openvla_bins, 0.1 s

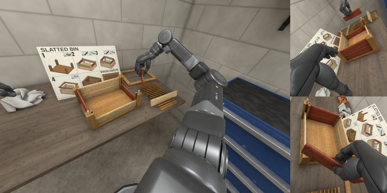R -20 -135 587, -14 78 62, -98 -2 -19, 4, tips 15 38 124, 23 56 125, 6 56 125, -10 42 56, -22 42 51. L -454 32 278, 8 53 84, -57 72 -40, 96, tips 15 12 123, 21 -106 124, 4 -106 125, -13 -107 122, -28 -104 102. Base. Head -54 36. Camera 476, 13 -75 -65

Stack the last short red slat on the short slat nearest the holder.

121 128 127 129 117 119 0 128 128 128 128 128 128 128 128 128 128 128 128 128 128 128 128 128 128 128 128 128 255 128 128 128 128 128 128 128 128 128 128 128 128 128 128 128 128 128 128 128 128
